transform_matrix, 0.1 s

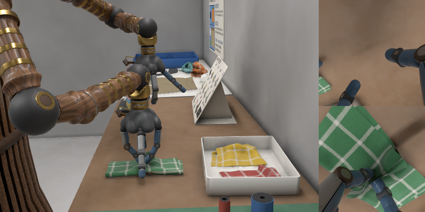R 460 -78 36, 0 0 -100, 100 7 0, 0, tips 0 -9 179, 121 0 175, -1 10 179, -116 0 177. L 470 235 174, 0 0 -100, -34 94 0, 70, tips 0 45 179, 144 0 159, 0 -45 179, -146 0 158. Base. Camera 589 -1220 522, -5 97 -26, 100 5 -4
right matrix: -0.069 0.998 0.005 0.460 0.998 0.069 0.002 -0.078 0.002 0.005 -1.000 0.036; gripper: 0.000; thumb: 0.000 -0.009 0.179; index: 0.121 0.000 0.175; middle: -0.001 0.010 0.179; ring: -0.116 0.000 0.177
left matrix: -0.939 -0.345 0.000 0.470 -0.345 0.939 -0.004 0.235 0.002 -0.004 -1.000 0.174; gripper: 0.070; thumb: 0.000 0.045 0.179; index: 0.144 0.000 0.159; middle: 0.000 -0.045 0.179; ring: -0.146 0.000 0.158
base: 0.000 0.000 0.000

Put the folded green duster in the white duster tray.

right matrix: -0.069 0.998 0.004 0.460 0.998 0.069 0.001 -0.078 0.001 0.004 -1.000 0.053; thumb: 0.000 0.014 0.162; middle: 0.000 -0.024 0.153; ring: -0.115 0.000 0.177
left matrix: -0.939 -0.345 0.000 0.470 -0.345 0.939 -0.004 0.235 0.002 -0.003 -1.000 0.174; index: 0.147 0.000 0.157; middle: 0.000 -0.044 0.179; ring: -0.145 0.000 0.157
